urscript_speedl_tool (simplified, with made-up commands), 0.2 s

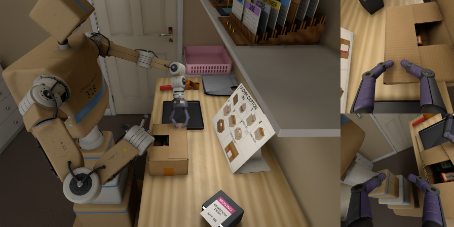R -172 639 744, -27 49 83, 87 50 -1, 50, tips 0 -34 146, 0 33 147. L 37 742 890, 2 76 -65, -100 5 2, 15, tips 0 16 146, 0 -16 146. Base. Camera 872, -1 60 80, 100 2 0

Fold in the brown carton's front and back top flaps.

right: speedl(in_tool([0.001, 0.001, 0.003, 0.00, 0.00, 0.00]), a=5)
right: rq_move(154)
right: set_thumb([0.000, 0.000, 0.000])
right: set_index([0.000, 0.000, 0.000])
left: speedl(in_tool([0.000, -0.002, -0.002, 0.00, 0.00, 0.00]), a=5)
left: rq_move(225)
left: set_thumb([0.000, 0.005, 0.003])
left: set_index([0.000, 0.000, 0.000])
set_base([0.000, 0.000, 0.00])
